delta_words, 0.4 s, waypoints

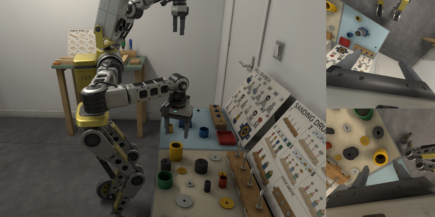R 55 491 807, 0 100 0, -93 0 38, 67. L 78 161 1252, 0 100 0, -23 0 97, 110. Base. Camera 613, 0 43 90, 100 0 0

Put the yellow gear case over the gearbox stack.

R down 71 L right 0 B500500500
